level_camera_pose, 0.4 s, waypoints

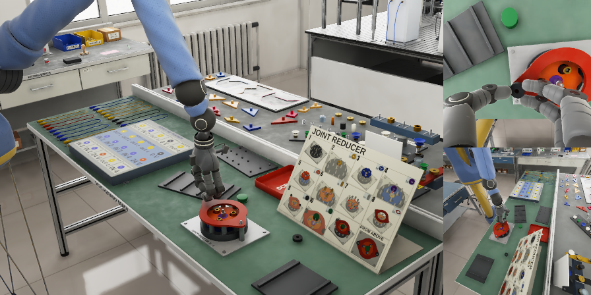R -94 815 1443, -3 100 7, 48 7 -87, 16, tips 0 -22 159, 15 17 160, -15 17 160. Base. Camera 905, -2 41 91, 100 6 0
R477704611497600507548507413016t500500500i500500500m500500500 B500500500

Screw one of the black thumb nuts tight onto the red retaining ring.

R476704610490597521547523415001t500507496i500496499m500497500
